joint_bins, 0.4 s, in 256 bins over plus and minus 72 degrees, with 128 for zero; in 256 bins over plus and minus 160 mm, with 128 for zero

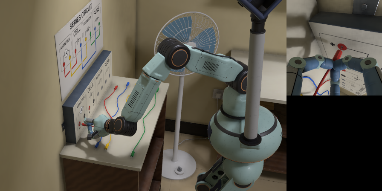R joints -37 52 92 82 -59 -11, 610 224 77, 79 -43 -44, 15 -55 82, 1, tips 0 -9 133, 5 3 131, -8 6 133. Torso joints 296. Base. Camera 86 1525 1122, 18 -82 -54, -97 -22 2

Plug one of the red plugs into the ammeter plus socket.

129 129 126 129 129 126 0 128 129 128 127 128 127 129 127 127 128 128 128 128
